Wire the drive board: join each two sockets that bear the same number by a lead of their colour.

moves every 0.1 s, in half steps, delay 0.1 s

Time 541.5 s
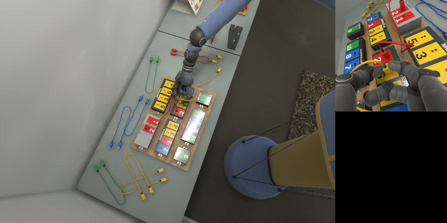C571 R506768359477573435429533562000t500473673i515502669m485474618e608647462

hold
R502496498
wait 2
R501500496500500498500
R501502496
R501502496
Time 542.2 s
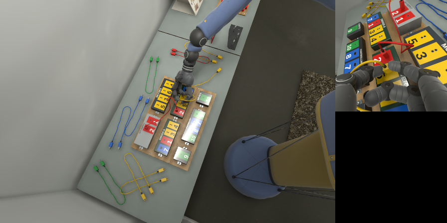C571 R506769359477572435430534562000t500473673i515502669m485474618e608647462

R504502497
R504502497
R504502497
R502502498
hold
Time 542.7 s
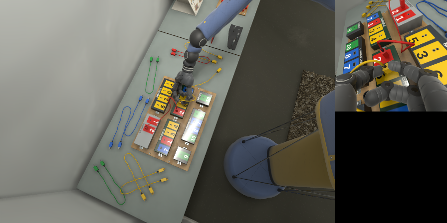C571 R506770359477572435430534562000t500473673i515502669m485474618e607648461

hold
R502502498
hold
hold
hold
